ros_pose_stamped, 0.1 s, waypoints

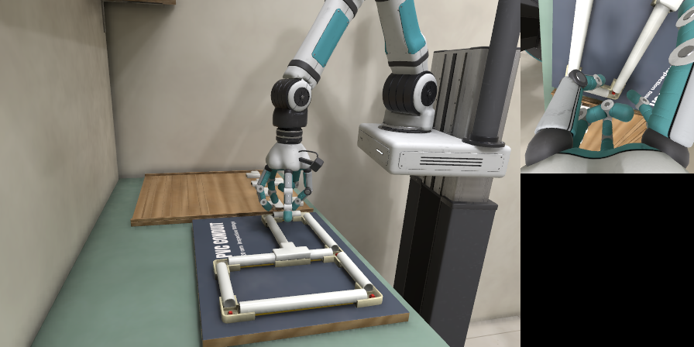R 410 244 81, 0 1 -100, 94 -34 -1, 54, tips 0 -18 146, 111 -36 130, 25 35 147, -25 35 146, 20 6 93. Base. Camera 468 1034 387, 1 -96 -28, -100 -1 3
pose: {position: {x: 0.4103, y: 0.2441, z: 0.0806}, orientation: {x: -0.818, y: -0.575, z: -0.002, w: 0.006}}
gripper: {position: 0.0537}
thumb: {thumb_x: 0.0000, thumb_y: -0.0184, thumb_z: 0.1463}
index: {index_x: 0.1106, index_y: -0.0362, index_z: 0.1298}
middle: {middle_x: 0.0255, middle_y: 0.0347, middle_z: 0.1466}
ring: {ring_x: -0.0252, ring_y: 0.0350, ring_z: 0.1464}
little: {little_x: 0.0197, little_y: 0.0064, little_z: 0.0931}
base: {forward: 0.0000, left: 0.0000, turn_left: 0.000}

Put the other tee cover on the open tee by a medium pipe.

pose: {position: {x: 0.4115, y: 0.1641, z: 0.0806}, orientation: {x: -0.676, y: -0.737, z: 0.000, w: 0.001}}
gripper: {position: 0.0533}
thumb: {thumb_x: 0.0000, thumb_y: -0.0183, thumb_z: 0.1464}
index: {index_x: 0.1116, index_y: -0.0365, index_z: 0.1289}
middle: {middle_x: 0.0255, middle_y: 0.0343, middle_z: 0.1460}
ring: {ring_x: -0.0257, ring_y: 0.0347, ring_z: 0.1460}
little: {little_x: 0.0196, little_y: 0.0064, little_z: 0.0932}
base: {forward: 0.0010, left: -0.0002, turn_left: 0.000}
